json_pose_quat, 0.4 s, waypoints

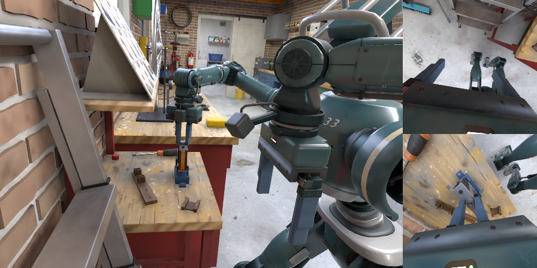R 425 -242 144, 0 0 -100, -89 45 0, 23. L 320 266 227, 0 0 -100, 0 -100 0, 110. Base. Camera 493 573 444, -15 -94 -32, -99 13 6
{"right": {"position": [0.425, -0.242, 0.144], "rotation": [0.000, -0.525, 0.851, 0.001], "gripper": 0.023}, "left": {"position": [0.320, 0.266, 0.227], "rotation": [0.000, -1.000, 0.000, 0.000], "gripper": 0.110}, "base": [0.000, 0.000, 0.000]}

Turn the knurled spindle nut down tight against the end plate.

{"right": {"rotation": [0.000, -0.832, 0.554, 0.001], "gripper": 0.032}, "left": {"position": [0.320, 0.266, 0.226]}, "base": [0.000, 0.000, -0.001]}
